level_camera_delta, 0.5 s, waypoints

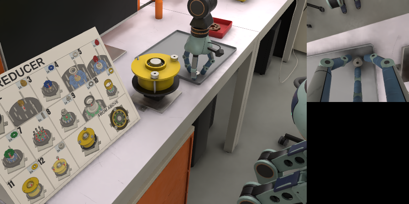R 151 637 992, 0 100 0, -98 0 -22, 35, tips 0 -25 147, 22 13 147, -22 12 147. Base. Camera 657, 0 61 79, 100 0 0

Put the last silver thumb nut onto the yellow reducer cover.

R500500500499500500488t500507500i494496500m506497500 B500500500
